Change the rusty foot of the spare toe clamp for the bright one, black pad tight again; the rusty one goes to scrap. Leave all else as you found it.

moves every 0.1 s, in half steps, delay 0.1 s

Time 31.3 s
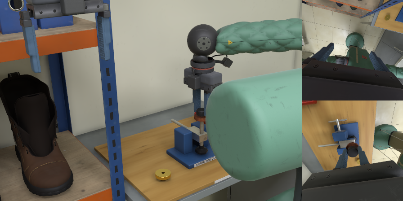C522 R534610503500600500570500429031e658554483 L465541400500600500586500552110e394523303

R498498493498388499500e493530521
R498498493498390499500
R498498493498388499500e492526518
R498498493498386499500
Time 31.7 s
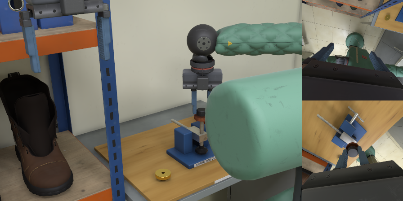C522 R533610503500600501600500501031e658560487 L465541400500600500585500552110e394523303

R501498492498388499500e490526518
R501498492500390500500e490526518
R502498494501390498500e490524516
R502498494501402498500
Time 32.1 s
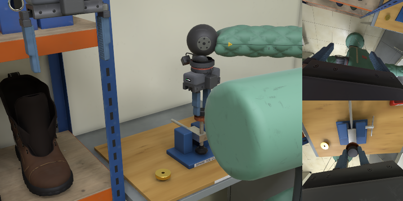C522 R533610503499600500568500574031e658566489 L465541400500600500586500552110e394523303

R502498494501444498500
R502498494501480498500
hold
hold
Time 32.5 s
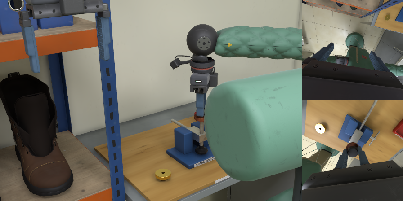C522 R533610503499600500528500596031e658568490 L465541400500600500586500552110e394523303

R501498498500500500500
hold
hold
hold
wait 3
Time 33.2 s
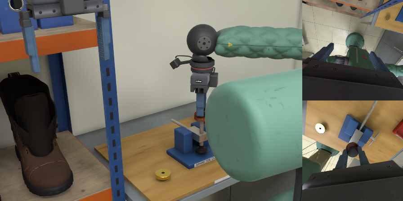C522 R533610503499600500528500596031e658568490 L465541400500600500586500552110e394523303

hold
R501498496501502498510
R504498495501510498508e491478495
R502498494501536498500e494464487
R501496496500564500500
R499496496500580500500
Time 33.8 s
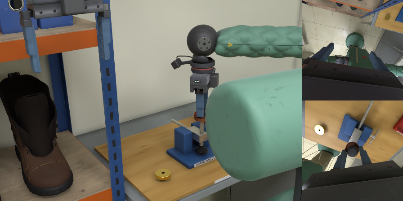C522 R533611503500600500539500592039e658564488 L465541400500600500586500552110e394523303

R499496497500592500500e491478495
R499496497500602500500
R499498497500608500500e491478495
R499496497500610500500
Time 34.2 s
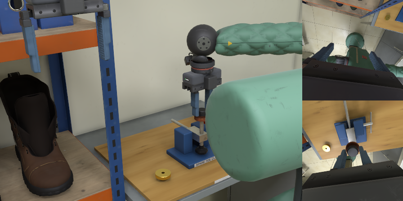C522 R533611502500600500588500548039e658558486 L465541400500600500586500552110e394523303

R501498498500610500500e493476491
R501496498500610500500
R501496496500610500500e489472490
R499496496500610500500
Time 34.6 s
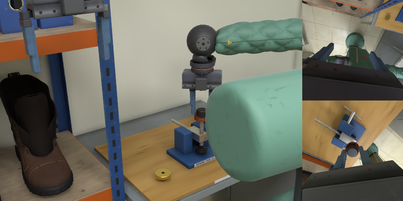C522 R533611503500600500595500470039e658553483 L465541400500600500586500552110e394523303

R499498497500608500500e488470487
R499496497500606500500
R501496498500604500500e486468487
R501496498500602500500e487480494
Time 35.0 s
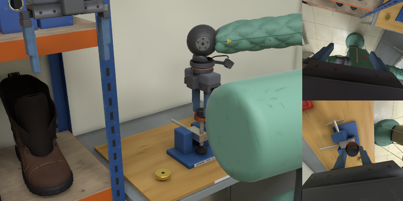C522 R533611502500600499544500410039e657546479 L465541400500600500586500552110e394523303

R501498498500606500500e487482495
R501498498501608498500e484472490
R499496496501608498500
R499496496500608500500e480458478
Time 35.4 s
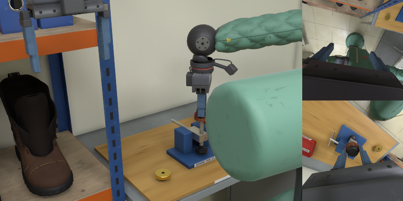C522 R533611503500600499469499405039e656541476 L465541400500600500586500552110e394523303

R499496496502612501500
R501496498500610500500e473454474
R501496498500608500500
R499498497500608500500e467450472
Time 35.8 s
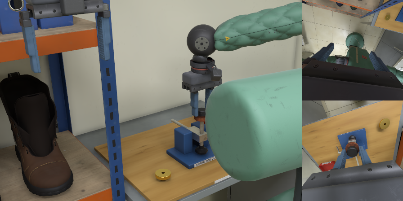C522 R533610502500600500410500457039e653531469 L465541400500600500586500552110e394523303

R499496497501610498500
R501496498501610498500e457444464
R501496498500608500500
R501498496500606500500
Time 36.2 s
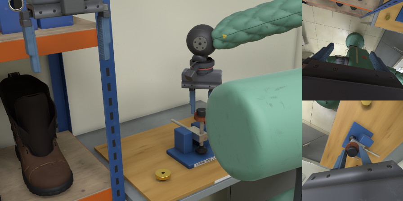C522 R533611502500600500407500536039e647519460 L465541400500600500586500552110e394523303

R501496498500604500500e448446461
R501496498500602500500e455460472
R501496498500570500500e475484491
R501498498500532500461e492506512
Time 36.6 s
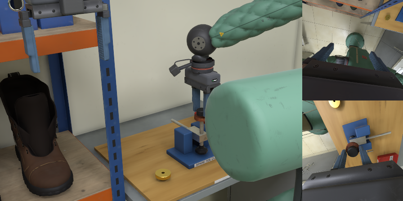C522 R533610502500600500458500591039e639508451 L465541400500600500586500552110e394523303

R503500499500506500500e504518525
R504498499500494500500e510526531
R503498497500470500500e526546547
R503498497500442500500e530556555
